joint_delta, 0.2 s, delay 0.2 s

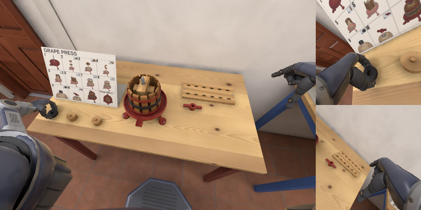R joints 73 63 -47 110 67 -90 4, 472 -335 352, 17 4 -98, 96 21 17, 72, tips 16 -12 123, 16 105 124, 6 44 74, -10 40 66, -21 39 59. L joints 77 50 -37 36 57 -55 -53, 407 683 18, 0 0 -100, -97 -26 0, 44, tips 15 -16 124, 24 -75 125, 6 -76 125, -9 -41 58, -21 -39 53. Torso joints 641. Base. Head 10 55. Camera 104 14 691, 56 10 -82, 17 -98 0

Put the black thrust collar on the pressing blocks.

R500500500500500500500501t500500500i500502499m500500500r500499499l500500500 L539459473719449377597485t501480496i499510498m500511497r499499498l500499499 B500500500
